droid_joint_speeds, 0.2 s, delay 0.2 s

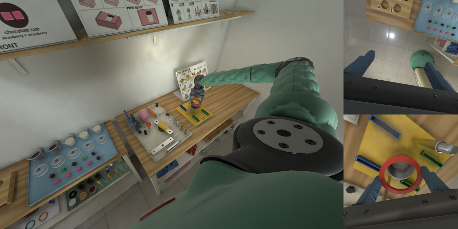R joints 69 81 -97 93 -95 63 -122, 628 -706 132, -1 0 -100, -71 -71 0, 86. L joints -8 109 13 104 109 -89 18, 626 634 594, 0 0 -100, 0 -100 0, 110. Torso joints 852. Base. Head -38 47. Camera 124 -50 831, 54 -42 -73, -61 -79 0

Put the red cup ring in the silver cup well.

[0.01, -0.02, -0.04, -0.02, 0.00, -0.03, 0.00, 0.31, 0.00, 0.00, 0.00, 0.00, 0.00, 0.00, 0.00, 0.00, 0.004, 0.000, 0.000, 0.00, 0.00, 0.00]
